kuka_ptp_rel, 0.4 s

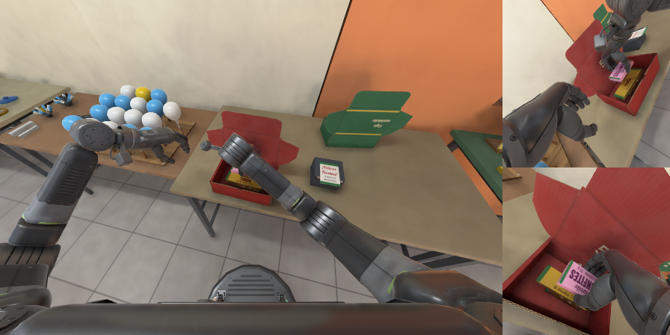R joints 42 -3 -50 92 -4 -105 62, 490 25 124, 0 0 -100, 96 -28 0, 52, tips 16 12 125, 21 79 126, 4 79 125, -13 79 122, -28 75 109. L joints 27 49 -12 110 77 -71 -20, 470 248 212, 16 -18 -97, -66 72 -24, 42, tips 15 -18 125, 21 -75 125, 4 -75 125, -12 -76 122, -28 -78 109. Torso joints 324. Base. Head 0 50. Camera 78 1 632, 63 0 -78, 0 -100 0

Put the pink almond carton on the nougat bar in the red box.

R: PTP_REL {A1 -0.74, A2 2.13, A3 -3.75, A4 -2.77, A5 1.60, A6 4.67, A7 4.12}
R: GRIP(37.1)
L: PTP_REL {A1 -0.14, A2 -0.04, A3 -0.03, A4 -0.05, A5 -0.06, A6 0.11, A7 -0.10}
L: GRIP(42.1)
SET_torso({t1 1.1})
